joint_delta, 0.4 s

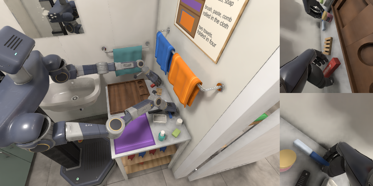R joints -6 76 -79 21 48 -43 40, 768 -34 18, 12 0 -99, 99 0 12, 15, tips 15 30 125, 21 60 126, 4 60 125, -13 59 122, -28 56 109. L joints 26 71 -59 26 86 -51 -90, 756 285 23, 43 21 -88, -43 90 0, 52, tips 15 -13 124, 21 -80 125, 4 -80 125, -12 -81 122, -27 -83 109. Torso joints 510. Base. Camera 429 -530 850, 15 66 -74, 97 -23 -1

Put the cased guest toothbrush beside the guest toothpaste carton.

R497498500494501503499485t501513497i499492498m500497499r500497499l500500500 L494495505488502505488498t500497500i500503500m500502500r500502500l500503500 B500500500
